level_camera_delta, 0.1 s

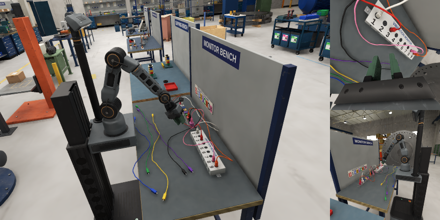R 42 671 1040, 47 88 -9, 77 -46 -45, 24. Base. Camera 853, -4 49 87, 100 8 0

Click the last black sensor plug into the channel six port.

R494506455485494509500 B500500500
